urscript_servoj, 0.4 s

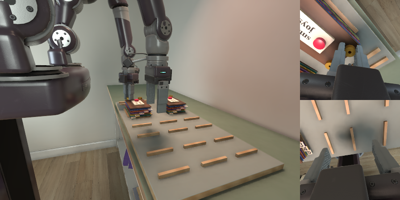R joints -16 7 39 109 0 24 16, 354 -106 128, 1 0 -100, 0 -100 0, 86. L joints 0 12 39 118 0 11 -144, 323 187 84, 0 0 -100, -58 81 0, 22. Torso joints 716. Base. Camera 185 -514 261, 33 91 -26, 94 -34 3
servoj([-0.2739, 0.1174, 0.6836, 1.9055, 0.0030, 0.4255, 0.2735]) # right
rq_move(23) # right
servoj([-0.0048, 0.2080, 0.6853, 2.0601, 0.0026, 0.1911, -2.5158]) # left
rq_move(196) # left
set_torso([0.716])
set_base([0.000, 0.000, 0.0000])

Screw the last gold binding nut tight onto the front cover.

servoj([-0.0034, 0.2092, 0.6836, 2.0596, -0.0001, 0.1934, -2.6977]) # left
rq_move(255) # left
set_base([0.000, 0.000, -0.0001])
